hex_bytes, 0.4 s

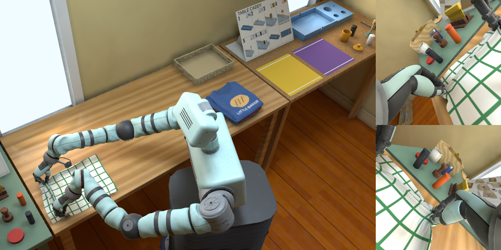R -534 1463 994, -4 100 -3, -82 -5 -57, 0, tips 12 31 105, 17 43 105, 3 41 106. L -426 1464 849, -3 100 -3, 84 4 54, 0, tips 14 -36 105, 17 -47 105, 4 -42 107. Base. Camera 1491, 4 73 68, 100 -6 0

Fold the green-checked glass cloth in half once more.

8088108838427FC7FEFF68008008008008008008008008008027F28897BF808801FFF800800800800800800800800800800800800
